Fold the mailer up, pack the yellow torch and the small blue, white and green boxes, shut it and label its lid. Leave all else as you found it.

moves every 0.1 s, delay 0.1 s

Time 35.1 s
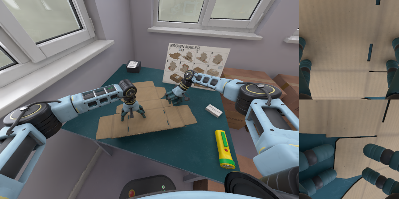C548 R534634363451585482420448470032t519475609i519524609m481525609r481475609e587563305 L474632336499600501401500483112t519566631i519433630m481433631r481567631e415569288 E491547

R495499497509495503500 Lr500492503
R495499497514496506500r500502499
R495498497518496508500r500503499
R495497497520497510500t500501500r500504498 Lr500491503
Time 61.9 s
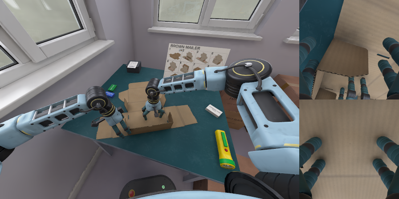C548 R504632337500600500402500483074t519455631i519545631m481545631r481455631e570547311 L464620313521598503451507587090t519553631i519447631m481445631r481553631e390571269 E491547

L501453496m500502501
L501462499
Rt501501501 Lm500500499
Rm500500501 Lm500499499
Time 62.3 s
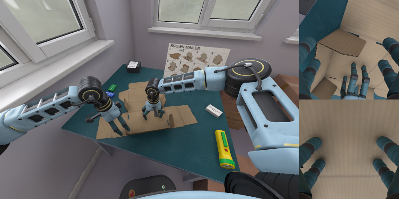C548 R504632337500600500402500483074t519455631i519545631m481545631r481455631e570547311 L465608311521598504451507587090t519553631i519447631m481448632r481553631e389567270 E491547

L501498501
hold
hold
Rm500501500
L500500503498497500500t500505500i500494500m500495500r500505500
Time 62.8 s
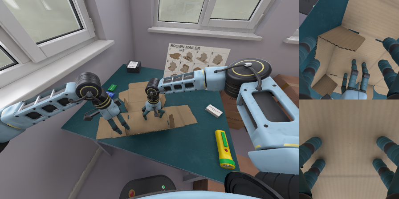C548 R504632337500600500402500483074t519455631i519545631m481544631r481455631e570547311 L465605311521598504451507587090t519553631i519447631m481447631r481553631e389566271 E491547

Rt500501500 L501500513486483496500t500512500i500487500m500487500r500513500
L501500525473467492500t500511500
L501501535462454489500t500507500
Rm500501500 L501502539457448488500
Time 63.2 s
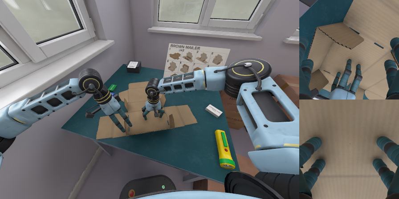C548 R504632337500600500402500483074t519455631i519545631m481545631r481455631e570547311 L465605315526596492435523573112t519565631i519435631m481435631r481565631e391567273 E491547

L501502540455446487500
Rt500500501 L501502540455446487500
L501502539455446487500
L500502539455446487500
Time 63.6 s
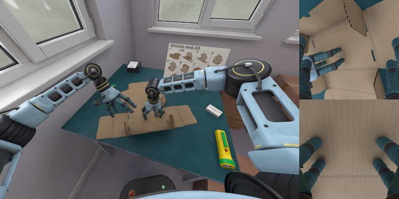C548 R504632337500600500402500483074t519455631i519545631m481545631r481455631e570547311 L466605328554578468417556496112t519566631i519434631m481434631r481567631e400571279 E491547

Rm500502500 L500503538455445487500
L500503537455445487500
L501503537455445487500
Rr500500499 L501503536456447487500
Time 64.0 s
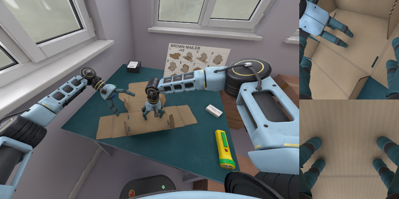C548 R504632337500600500402500483074t519455631i519545631m481545631r481455631e570547311 L466605339579556474443549434112t519566631i519434631m481434631r481567631e403574280 E491547

L501503532461453489500e486505487
L503502526467460490500e479481490
Rr500500501 L502503522472465491500e478460496
Rm500503501r500500501 L499512519475469493500e483460498
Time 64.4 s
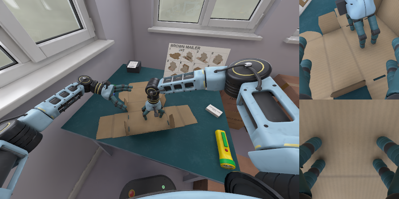C548 R505631337500600500401500483074t518455631i519545631m481545631r481455630e570547311 L468605349592539497489517402112t519566631i519434631m481434631r481566631e400576277 E491547

Rt501499500 L496522516479473494500e490474498
L497534510485481495500e499496501
L498542504492489496500
L500546498497495497500
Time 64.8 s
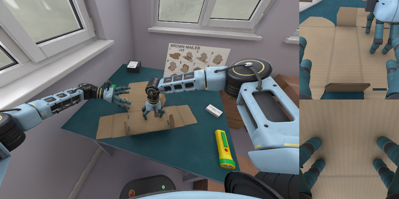C548 R504631337500600500401500483074t519455631i519545631m481545631r481455631e570547311 L467611354593533514517494402112t519566631i519434631m481434631r481566631e396567277 E491547

L501544494500498498500
Ri500499500 L503529489501499497500
L503511484501500496500
Rm500504500 L503492482501500494500
